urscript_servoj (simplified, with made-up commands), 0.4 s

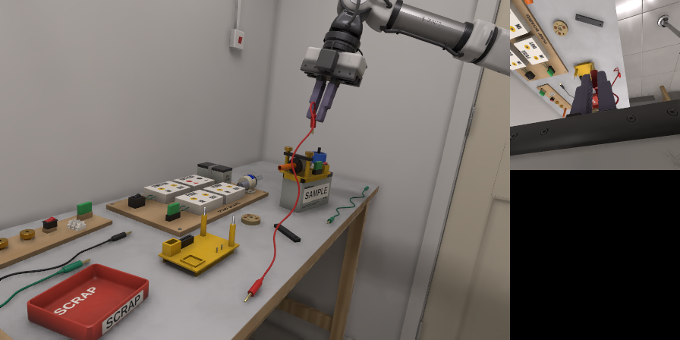R joints 97 97 -71 112 -66 93 114, 600 -230 1045, 13 24 -96, -99 9 -11, 10. Torso joints 627. Base. Camera 377 411 1079, 46 -86 -23, -86 -49 10
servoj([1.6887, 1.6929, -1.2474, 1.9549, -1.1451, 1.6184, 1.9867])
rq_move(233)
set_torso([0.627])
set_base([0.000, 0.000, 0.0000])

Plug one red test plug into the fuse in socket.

servoj([1.5096, 1.5893, -1.3204, 1.6281, -1.0143, 1.5837, 2.0095])
rq_move(255)
